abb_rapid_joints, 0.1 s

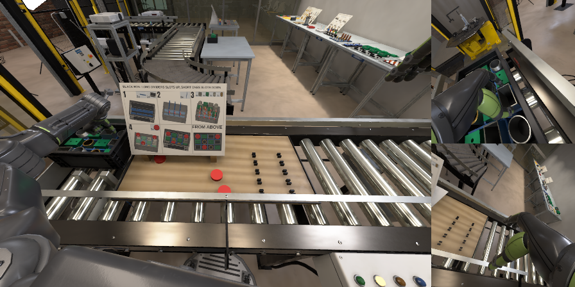R joints 140 64 -92 107 -82 97 -136, 404 -293 436, 0 0 -100, 100 0 0, 96, tips 15 -12 123, 21 106 124, 4 106 125, -13 107 122, -28 104 102. L joints 70 63 -73 61 45 -80 104, 526 636 77, 20 2 -98, 12 -99 1, 36, tips 16 -12 125, 15 -81 125, 7 -45 63, -10 -43 55, -22 -42 50. Torso joints 460. Base. Head 10 47. Camera 102 16 555, 67 12 -73, 17 -98 0
T_ROB_R: MoveAbsJ [139.7,63.9,-91.9,107.1,-81.9,97.4,-136.3], vmax, fine, tool0;
T_ROB_R: g_MoveTo 96.0;
T_ROB_R: Set_thumb [15.0,-12.0,123.1];
T_ROB_R: Set_index [21.1,105.6,124.2];
T_ROB_R: Set_middle [4.0,106.3,125.3];
T_ROB_R: Set_ring [-12.5,106.7,121.6];
T_ROB_R: Set_little [-28.1,104.4,102.2];
T_ROB_L: MoveAbsJ [70.2,63.0,-73.1,61.3,44.6,-79.6,103.6], vmax, fine, tool0;
T_ROB_L: g_MoveTo 35.9;
T_ROB_L: Set_thumb [15.7,-11.7,124.6];
T_ROB_L: Set_index [15.4,-80.5,125.3];
T_ROB_L: Set_middle [6.5,-44.8,62.8];
T_ROB_L: Set_ring [-10.2,-42.6,55.4];
T_ROB_L: Set_little [-22.1,-42.2,50.5];
Set_torso [459.7];
Set_base [0.0,0.0,0.0];
Set_head [10.0,46.9];

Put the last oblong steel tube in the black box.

T_ROB_R: Set_thumb [14.9,-12.0,123.1];
T_ROB_L: MoveAbsJ [70.1,62.9,-73.1,61.2,44.5,-79.5,103.6], vmax, fine, tool0;
T_ROB_L: g_MoveTo 20.5;
T_ROB_L: Set_thumb [17.2,-34.7,121.0];
T_ROB_L: Set_index [17.1,-57.7,121.3];
T_ROB_L: Set_middle [6.5,-44.9,62.7];
T_ROB_L: Set_ring [-10.5,-42.0,55.8];
T_ROB_L: Set_little [-21.7,-42.2,50.4];
Set_base [0.0,0.2,0.0];
